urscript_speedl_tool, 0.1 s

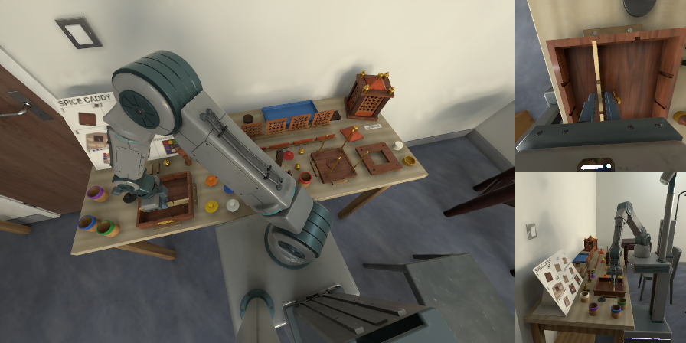R -358 688 256, 0 100 1, -23 -1 97, 17. Base. Head -17 60. Camera 733, 0 87 50, 100 0 0

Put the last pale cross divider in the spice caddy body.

speedl(in_tool([-0.034, 0.041, -0.196, 0.00, 0.00, 0.00]), a=5)
rq_move(216)
set_base([0.000, 0.000, 0.00])
set_head([0.00, 0.00])
